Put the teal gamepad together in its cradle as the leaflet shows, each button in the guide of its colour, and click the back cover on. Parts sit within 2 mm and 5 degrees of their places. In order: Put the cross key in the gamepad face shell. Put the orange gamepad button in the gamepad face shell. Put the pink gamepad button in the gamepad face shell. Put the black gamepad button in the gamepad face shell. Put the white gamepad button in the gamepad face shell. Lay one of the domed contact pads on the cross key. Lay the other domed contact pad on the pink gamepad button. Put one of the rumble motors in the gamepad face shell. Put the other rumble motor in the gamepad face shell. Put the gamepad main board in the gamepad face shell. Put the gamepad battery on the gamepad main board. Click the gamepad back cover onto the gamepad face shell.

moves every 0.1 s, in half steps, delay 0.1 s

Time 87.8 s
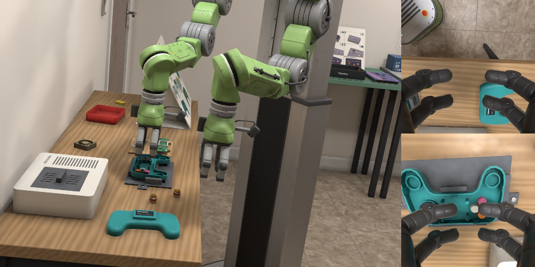C517 R471630604498600500499500400024t518480631i518520630m482520630r482480631e500561677 L516621549493600500502501400038t518527631i518473630m482473630r482527630e562569613

R417480569
R412486575502500501500
R411488579
R413490583500500503500
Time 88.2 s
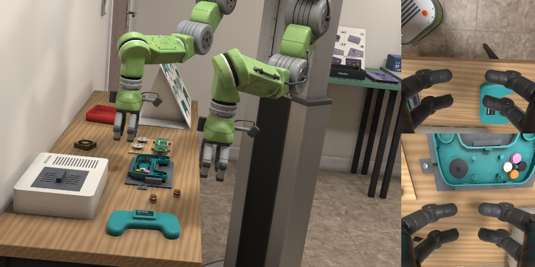C517 R453627620498600500499499400024t518480631i518520630m482520630r482480631e498561684 L515621549493600500502500400038t518527631i518473630m482473630r482527630e562569613

R416490586
R420488587
R426486592
R437480599
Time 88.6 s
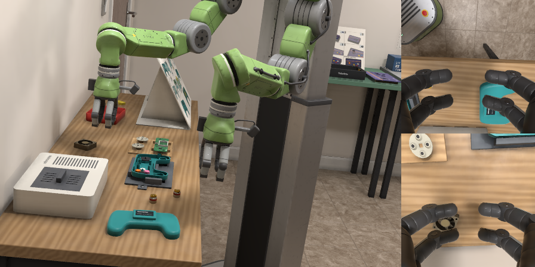C517 R436624638497600499499499400024t518480631i518520630m482520630r482480631e496561690 L515621549493600500502500400038t518527631i518473630m482473630r482527630e562569613

R450474605
R462462607503498500500e506482526
R473452606503496497500
R480444604501496496500
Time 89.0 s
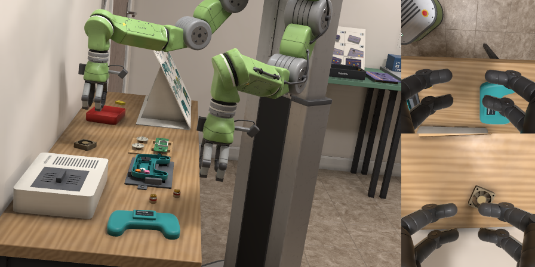C517 R427617660498600499501499400024t518480631i518520630m482520630r482480631e497558696 L515621549493600500502500400038t518527631i518473630m482473630r482527630e562569613

R484442602502494494500
R488444603501492493500
R490448604501490493500
R494456608502490491500
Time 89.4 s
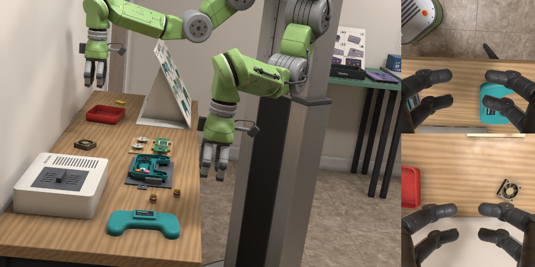C517 R425605682502600498506498400024t518480631i518520630m482520630r482480631e498553700 L515621549493600500502500400038t518527631i518473630m482473630r482527630e562569613

R500466613501488490500
R506482616499486492500
R509496618498486493500 L500500503
R512504618497484492500 L498508509
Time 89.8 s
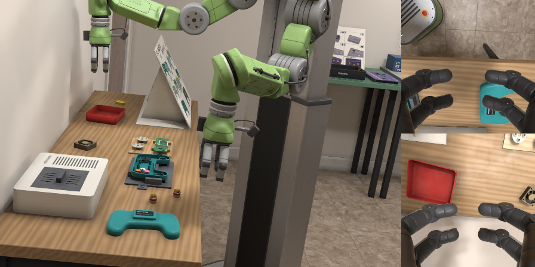C517 R425600706508600497515495401024t518480631i518520630m482520630r482480631e497548703 L515621550493600500502500400038t518527631i518473630m482473630r482527630e562569613

R515508618495482493500e483478523 L492516519
R515510618494480495500 L483528535
R515510618491478495500 L473532553499498502500
R515510618490476497500 L463524574499496502500
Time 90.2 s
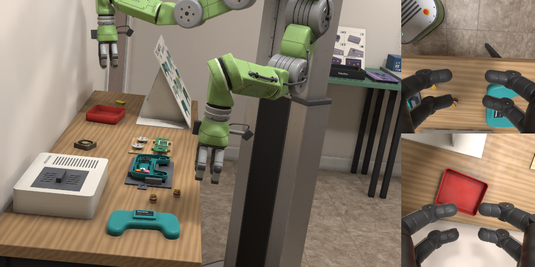C517 R428602731513599492529488405024t518480631i518520630m482520630r482480631e492544709 L511626556493600500503500400038t518527631i518473630m482473630r482527630e564570616

R515512618489474498500 L455512590500494500500
R516514616489470498500 L448502600500494500500
R517516615486464498500 L446500606
R517520612483456501500 L444500605502496501500
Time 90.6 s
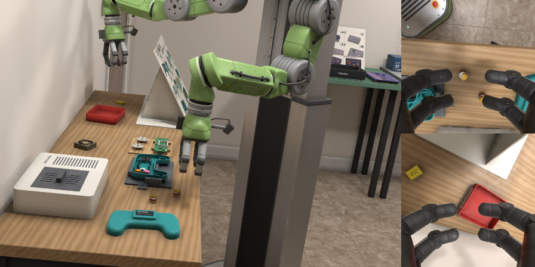C517 R432605755517597484548478415024t518480631i518520630m482520630r482480631e484540720 L500628577494600499506499400038t518527631i518473630m482473630r482527630e567571622

R518524605482446506500 L444500605502494501500
R519530579482430511500 L444500605502494501500
R517534548484416515500 L446498606503496503500
R513536524486410520500e497508513 L447498605503496503500
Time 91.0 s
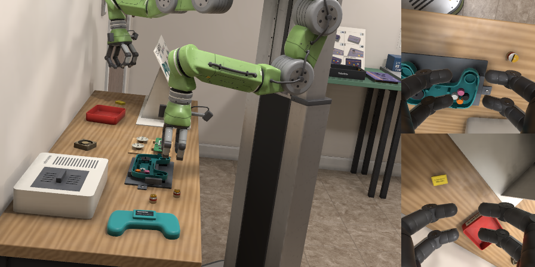C517 R435612772520596479583472452024t518480631i518520630m482520630r482480631e478537732 L488628600494600498510499401038t518527631i518473630m482473630r482527630e566571622

R510536513486410520500e500516506 L446498604502494501500e483506499
R508538509487412518500e502524501 L444500605502494501500e480498502
R507538511487412518500 L442498605503496500500e445490509
R507540511487412518500 L442498605503496500500e437492515
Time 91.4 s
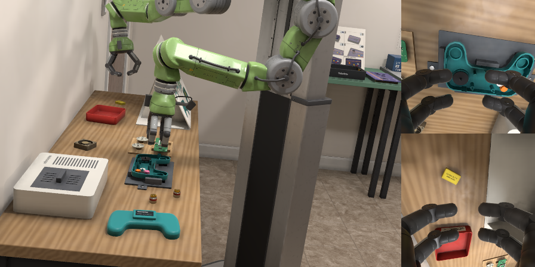C517 R437620775520596482597483517024t518480631i518520630m482520630r482480631e478541734 L476628622494600498514499401038t518527631i518473630m482473630r482527630e557571623

R504538511490414518500e502514501 L443500604502494501500e465494510
R502534510493424515500 L448506598
R503528508492434512500 L454512584503496500500
R503522505494446510500 L464520567
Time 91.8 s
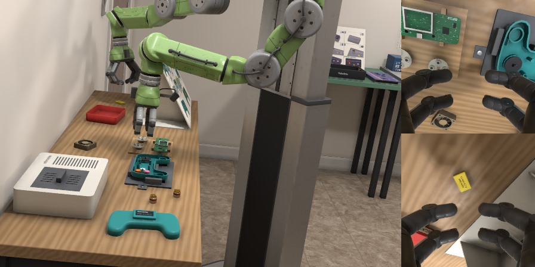C517 R437628777519597486574495567024t518480631i518520630m482520630r482480631e477543734 L465630643494600497517498402038t518527631i518473630m482473630r482527630e545569628

R502518504496458507500e501512498 L474528549503498503500e478492510
R503510503498472506500 L485522530
R504504501499484504500 L492514512502498501500
R503502500500492503500
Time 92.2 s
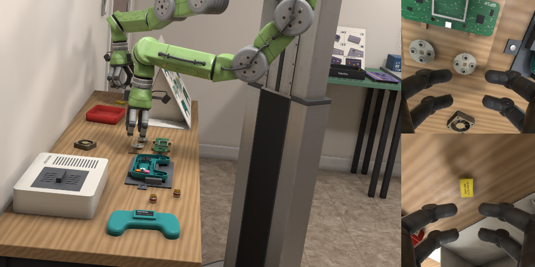C517 R437631778518598488556500583024t518480631i518520630m482520630r482480631e478544734 L461635650493600498519499402038t518527631i518473630m482473630r482527630e540567631

hold
L503498500
hold
hold
hold
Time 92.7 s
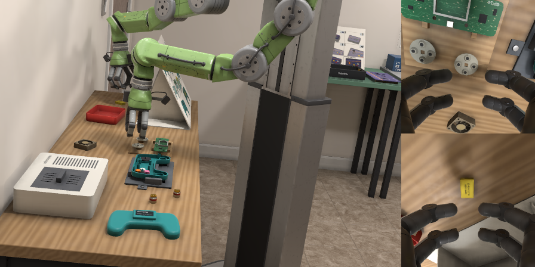C517 R436631778517598489555500583024t518480631i518520630m482520630r482480631e478545734 L461635650493600498519500402038t518527631i518473630m482473630r482527630e540567631

R504496498
R505496497
hold
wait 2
L497504503
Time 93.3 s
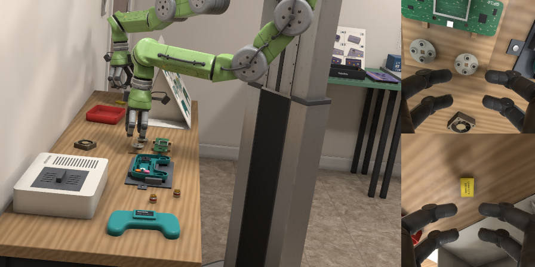C517 R437631778517598489555500583024t518480631i518520630m482520630r482480631e478545733 L461635650493600498519500402038t518527631i518473630m482473630r482527630e540567631

L496510505
L499518504
L502524501
L503528500
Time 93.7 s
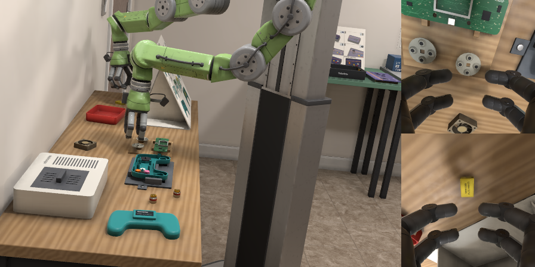C517 R437631778517598489555500583024t518480631i518520630m482520630r482480631e478545733 L460638651493600498519500402038t518527631i518473630m482473630r482527630e538567632

L503528500
L503520500
L503514500
hold
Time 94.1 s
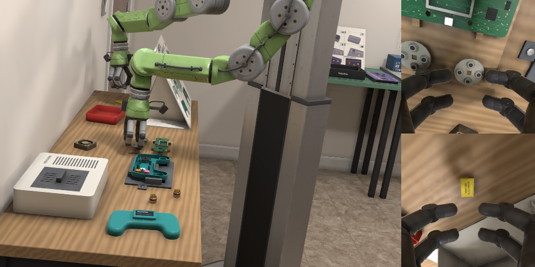C517 R437631778517598489555500583024t518480631i518520630m482520630r482480631e478545733 L460644651493600498519500402038t518527631i518473630m482473630r482527630e538567632

hold
hold
hold
Lt500495500i500505500m500505500r500495500
hold
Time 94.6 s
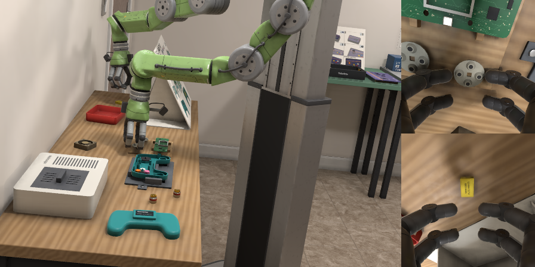C517 R437631778517598489555500583024t518480631i518520630m482520630r482480631e478545733 L460644651493600498519500402036t518526631i518474630m482474630r482526630e538567632

Lt500501500i500501500m500501500r500499500
Lt500500499i500502499m500502499r500498499
Lm500501499r500499499
Lt500497499i500503499m500502499r500498499
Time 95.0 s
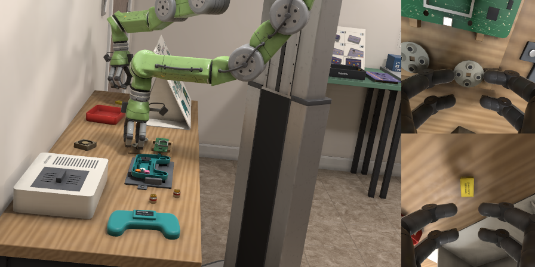C517 R437631778517598489555500583024t518480631i518520630m482520630r482480631e478545733 L460644651493600498519500402032t518525630i518477630m482477630r482523630e538567632

Lm500502500r500498500
hold
Li500504499
L503496497t500497499m500501500r500499500
L504488495m500501500r500499500
L505476488
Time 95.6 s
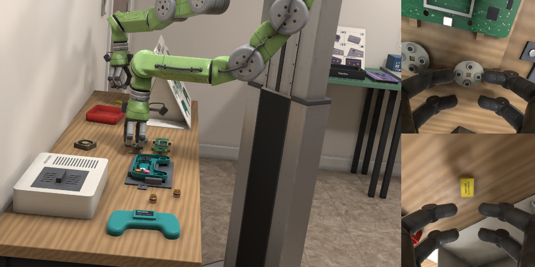C517 R437631778517598489555500583024t518480631i518520630m482520630r482480631e478545733 L460644651493600498519500402032t518524631i518477630m482480630r482520630e538567632

L508466475500502500500
L515466458
L518474442500502500500
L521486426500504500500
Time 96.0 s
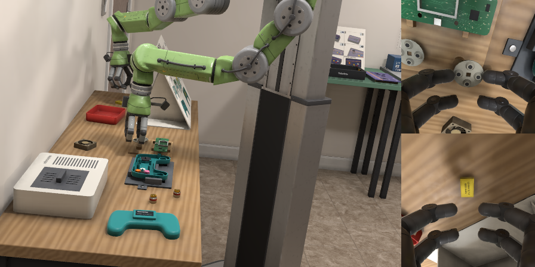C517 R437631778517598489555500583024t518480631i518520630m482520630r482480631e478545733 L462637644493600499518500402032t518524631i518476630m482480630r482520630e543569628

L526494414498504499500
L526498414498504499500
L524500423497504500500
L518502439499504502500
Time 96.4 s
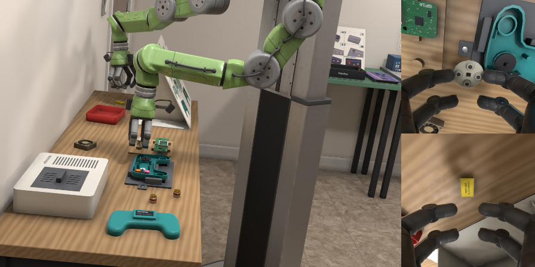C517 R437631778517598489555500583024t518480631i518520630m482520630r482480631e478545734 L467636627493600499515500401032t518524631i518476630m482480630r482520630e549570624

L515508455
L511512472
L506512487
L504508495
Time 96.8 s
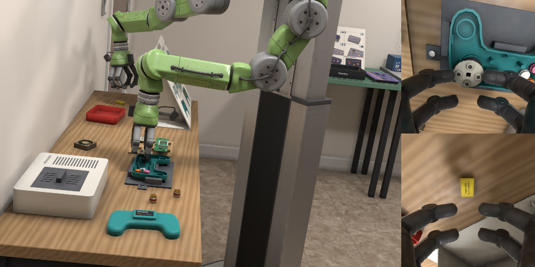C517 R437631778517598489555500583024t518480631i518520630m482520630r482480631e478545734 L469638618493600499514500401032t518524631i518476630m482480630r482520630e551571622

hold
L503500500
hold
hold
R503500500 L503502500500500497500
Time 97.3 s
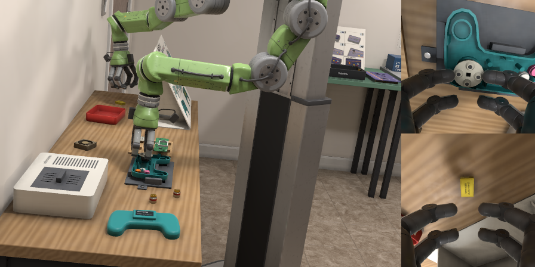C517 R437631778517598489555500583024t518480631i518520630m482520630r482480631e478545734 L469639618493600499514500401032t518524631i518476630m482480630r482520630e551571622

L503504500
L502506501
L500506500
L501504498
